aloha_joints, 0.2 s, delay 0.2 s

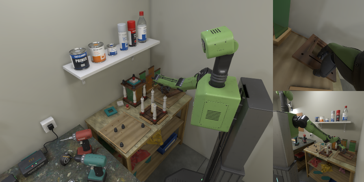R joints 28 42 43 -89 104, 389 -636 77, -1 0 -100, -64 -77 0, 42, tips 14 19 124, 23 76 125, 6 76 125, -10 38 59. Torso joints 772. Base. Camera 163 712 1067, 30 -76 -58, -94 -33 -5
[0.487, 0.726, 0.745, -1.550, 1.810, 0.43, 0.014, 0.019, 0.124, 0.023, 0.076, 0.125, 0.006, 0.076, 0.125, -0.010, 0.038, 0.059, 0.772, 0.000, 0.000, 0.000]

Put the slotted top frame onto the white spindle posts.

[0.489, 0.794, 0.963, -1.652, 1.706, 0.28, 0.019, 0.055, 0.112, 0.022, 0.056, 0.120, 0.005, 0.057, 0.119, -0.010, 0.038, 0.059, 0.772, 0.000, 0.000, 0.000]
